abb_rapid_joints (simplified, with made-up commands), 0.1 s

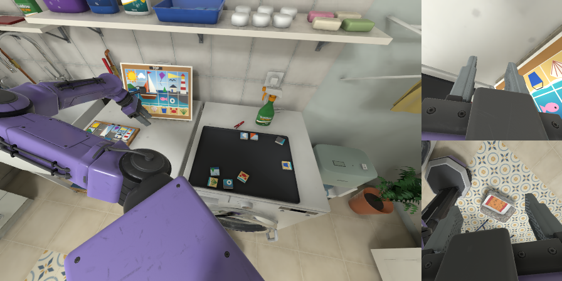R joints 151 -6 -92 82 77 -130 -37, 258 -561 464, 0 0 -100, 0 -100 0, 94. L joints 57 134 91 96 -25 -71 116, 195 665 89, 33 -19 -93, 50 87 0, 43. Torso joints 750. Base. Head 50 52. Camera 98 57 608, 39 47 -79, 77 -64 0
T_ROB_R: MoveAbsJ [150.6,-6.2,-91.8,81.7,77.0,-129.9,-37.5], v10, fine, tool0;
T_ROB_R: g_MoveTo 94.0;
T_ROB_L: MoveAbsJ [57.4,134.1,90.6,96.2,-24.7,-71.1,116.1], v10, fine, tool0;
T_ROB_L: g_MoveTo 43.5;
Set_torso [749.8];
Set_base [0.0,0.0,0.0];
Set_head [50.2,52.5];

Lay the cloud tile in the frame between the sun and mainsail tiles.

T_ROB_R: MoveAbsJ [150.6,-6.2,-91.8,81.7,77.0,-130.0,-37.4], v10, fine, tool0;
T_ROB_L: MoveAbsJ [54.3,127.3,100.0,103.9,-30.3,-75.0,115.4], v400, fine, tool0;
Set_head [50.1,52.4];
